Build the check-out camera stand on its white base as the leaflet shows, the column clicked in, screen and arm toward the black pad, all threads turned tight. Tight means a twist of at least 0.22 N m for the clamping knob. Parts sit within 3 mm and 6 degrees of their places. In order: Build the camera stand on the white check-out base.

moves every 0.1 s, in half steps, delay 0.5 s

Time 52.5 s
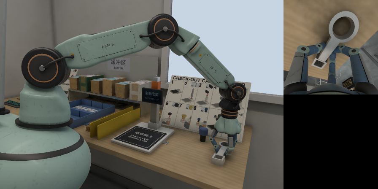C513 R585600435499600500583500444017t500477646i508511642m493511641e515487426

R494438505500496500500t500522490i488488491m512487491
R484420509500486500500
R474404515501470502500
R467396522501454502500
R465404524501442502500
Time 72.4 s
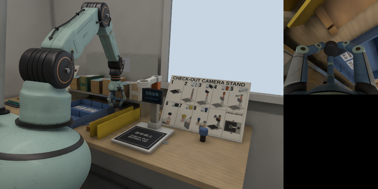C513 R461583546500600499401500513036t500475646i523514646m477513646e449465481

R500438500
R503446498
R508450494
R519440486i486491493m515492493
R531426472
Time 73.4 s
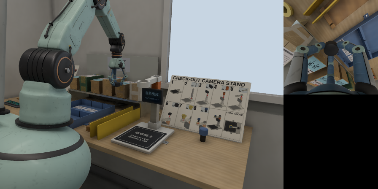C513 R465548543500600499401500513036t500475646i523513646m477513646e447448467

R575432436499466498500
R581440429500466500500
R585452423500466500500
R588470421497466500500
R587490422497468500500
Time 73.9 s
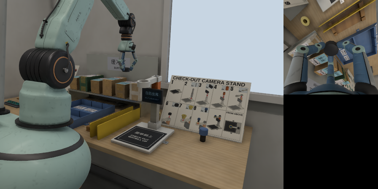C513 R482525528500600499400500496036t500475646i523513646m477513646e450438451

R581510429500476500500
R573524437499486498500
R554532452499494498500
R536538468
R518536484
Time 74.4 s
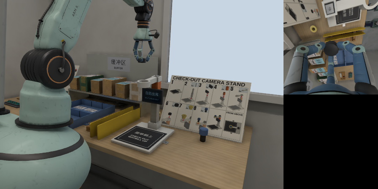C513 R505514507499600500406499465036t500475646i523513646m477513646e453433440

R506530495
R502518499
R500508500
hold
hold
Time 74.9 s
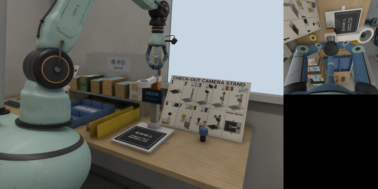C513 R518523496499600500409499459036t500475646i523513646m477513646e458434439

hold
R500502500
R500506500
R501510502
R501510502
R500508500
R500508500
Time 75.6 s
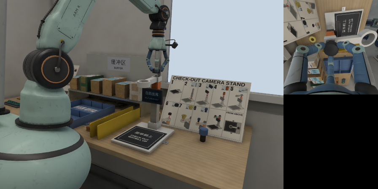C513 R518525495499600500409499459036t500475646i523513646m477513646e459435439

R500508500
R500508500
R500506500
R500500500
hold
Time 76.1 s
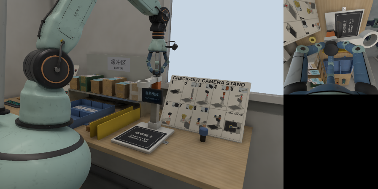C513 R518528496499600500409499459036t500475646i523513646m477513646e459435440

hold
hold
hold
hold
R500500500500548500500
R500500500499598498500
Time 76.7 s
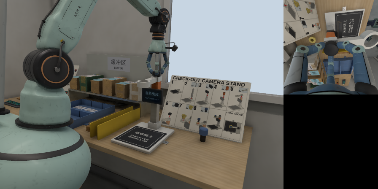C513 R518529496499600500409499459036t500475646i523513646m477513646e459435440

R500500500500614500500
R500500500500614500500
R500500500500616500500
R498502501500616500500
R500500500500616500500t500510496i486492494m513491494
R500500500500616500500
R498502501500614500500
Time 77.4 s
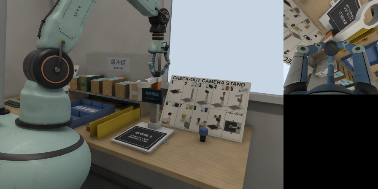C513 R518528496500600499407500537036t500475646i524513646m477513646e459435440

R500500500500616500500
R500500500500614500500t500512495i485492493
R501502502500616500500m515491493
R501500502500618500500
R500500500500616500500
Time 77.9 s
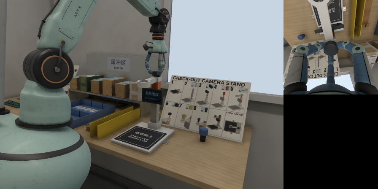C513 R518529495499600499491501600036t500474646i523512646m477513646e459435440

R500500500502614499500
R500500500502614499500
R501500502500616500500
R501500502500616500500
R501500502500614500500
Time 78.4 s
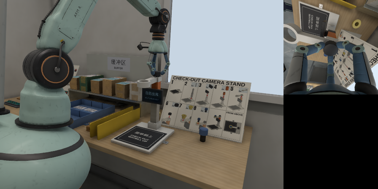C513 R518529495499600499584501554036t500474646i523512646m477512646e460435440

R500500500500614500500
R500500500500616500500
R501500502500616500500
R501500502500618500500
R500500500499616498500
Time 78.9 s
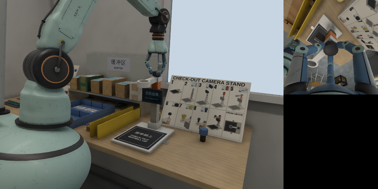C513 R518529496499600500587501450036t500474646i523512646m477512646e459435440

R500500500499614498500
R500502500500606500500t500509497i489494496m511493495
R500500500500564500500t500503499i496498499m504497499
R500500500500510500500t500499500i501500500m499500500
R500502500500452500500t500497500i502501500m497501500
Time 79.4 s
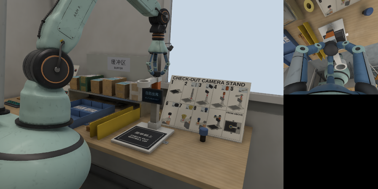C513 R518529496500600500494500400036t500474646i523513646m477512646e459435440

R500502500500408500500t500497500i502501500m498502500
R500500500500392500500
R500500500500386500500m499501500
R502500499500386500500t500499500i501501500m499501500
R502500499500386500500t500499500
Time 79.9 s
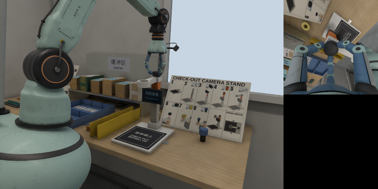C513 R518529496500600500462500408040t500472646i525514646m475513646e459435440

R500500500500386500500t500499500i501501500m499501500
R500500500500386500500t500499500
R500500500500386500500
R500500500500386500500
R500500500500390500500
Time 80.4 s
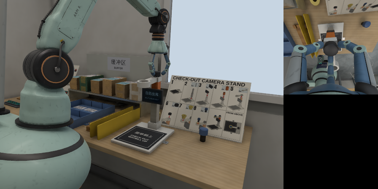C513 R518529495500600500561500421044t500470646i526515646m473515646e459435440

R500500500500388500500
R500500500500386500500
R500500500500388500500
R501500502500386500500
R501500502500386500500
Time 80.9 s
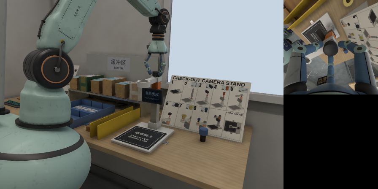C513 R518529495499600500599501515046t500469646i527515646m473516646e459435440

R500500500500386500500
R500500500500388500500
R500500500500388500500
R500500500500388500500
R500500500500386500500
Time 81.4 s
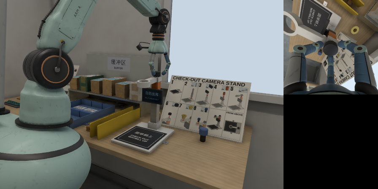C513 R518529496499600500533501594046t500469646i527515646m473516646e460435440

R500500500500386500500
R500500500500388500500
R500500500500386500500t500504500i496498500m504498500
R500500500502388499500
R500500500502396499500t500504500m504498500
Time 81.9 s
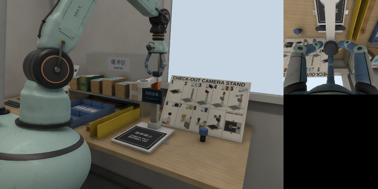C513 R518529496499600499433500574046t500469646i527515646m473516646e460436440

R500500500500436500500t500500499i498499499m502499499
R500500500500478500500t500505498i493495497m507496497
Rt500510496i487491494m513493494
Rt500511496i485490493m515492493
R500498500500508500500
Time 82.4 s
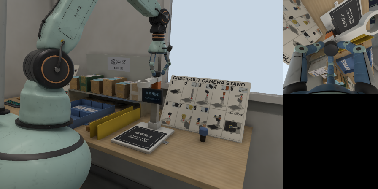C513 R518529496500600500402500479040t500472646i524515647m476514647e460435440

R500498500500548500500
R500498500500590500500m514492494
R500498500500608500500i485492493
R500498500500614500500
R500498500500616500500
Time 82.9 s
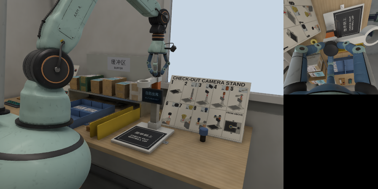C513 R518529496500600499404499472036t500474645i523514646m477513645e459435440

R500498500498614501500
R500498500498612501500
R500498500500612500500
R500498500500614500500
R500498500500614500500
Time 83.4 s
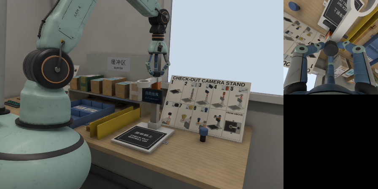C513 R518529496500600500423500564036t500474645i523513646m478513645e459435440

R500498500500614500500i484493493m512491494
R500498500500614500500
R500498500500612500500
R500498500500612500500
R500498500500612500500
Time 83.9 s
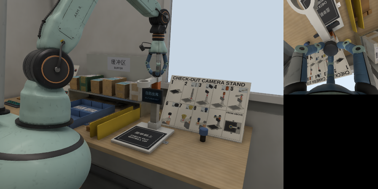C513 R518529496499600499520501598036t500474645i523513646m478513645e460436440

R500498500500612500500
R500498500500612500500
R500498500499614498500
R500498500499612498500t500511496i486492494m514493494
R500498500500614500500
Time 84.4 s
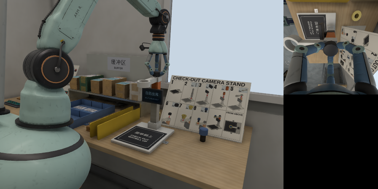C513 R518529495499600500596501529036t500473645i522514646m477512645e460436440

R500498500500614500500
R500498500500612500500
R501498502499612498500
R501498502499612498500
R500500500500614500500
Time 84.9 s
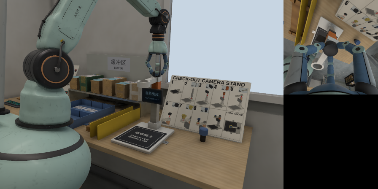C513 R518529495499600500571501429036t500474645i522514646m477513645e460435440

R500500500500606500500t500508498i489494496m510494496
R500498500500562500500t500503499i496498499m503498499
R500498500500508500500t500499500i501500500m499500500
R500500500500452500500t500497500i502501500m498501500
R500500500500408500500
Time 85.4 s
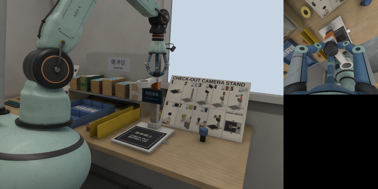C513 R518529496500600500472500404036t500474645i523514646m477513646e459435440

R500500500500390500500
R500500500500386500500
R500500500500388500500
R500500500500386500500t500501500
R502500499500388500500
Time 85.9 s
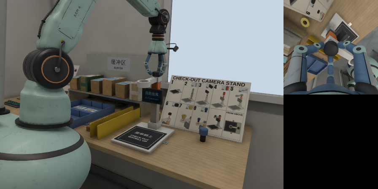C513 R518529496500600500481500402041t500471646i525515646m475514646e459435440

R502500499500386500500
R500500500500386500500
R500500500500388500500
R500500500500388500500
R500500500501386502500
